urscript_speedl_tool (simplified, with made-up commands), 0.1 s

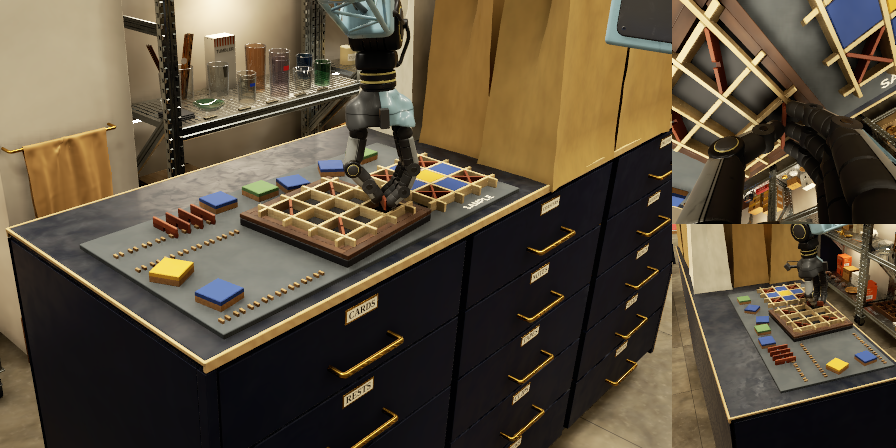R 92 505 1217, 8 99 -11, 99 -7 10, 0, tips 0 -12 175, 30 10 177, 0 10 177, -30 10 178. Base. Camera 574, 1 42 91, 100 -2 0

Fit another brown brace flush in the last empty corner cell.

speedl(in_tool([-0.009, 0.000, 0.006, 0.00, 0.28, -0.02]), a=5)
rq_move(255)
set_thumb([0.000, 0.000, 0.000])
set_index([0.000, 0.000, 0.000])
set_middle([0.000, 0.000, 0.000])
set_ring([0.000, 0.000, 0.000])
set_base([0.000, 0.000, 0.00])
